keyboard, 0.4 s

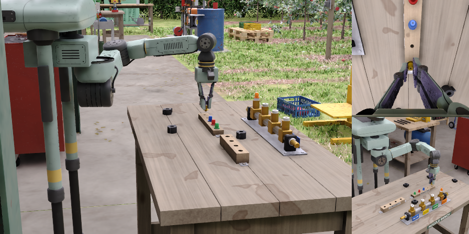R 117 453 1914, 0 100 0, -99 0 -17, 12. Base. Camera 518, 0 26 97, 100 1 0

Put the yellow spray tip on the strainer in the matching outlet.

> d49 r34 s57 x4
